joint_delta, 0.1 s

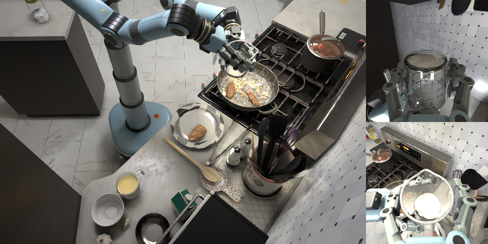R joints 49 -14 77 20 -76 150, 714 -11 467, 65 54 -53, 64 -77 0, 88. L joints 36 -11 69 65 -47 -69, 708 -25 423, 66 -75 -1, 75 66 1, 78. Torso joints 747. Camera 965 -594 1036, -35 41 -85, 76 65 0

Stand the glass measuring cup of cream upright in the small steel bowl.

R500501500504498498490 L502501499503497500491
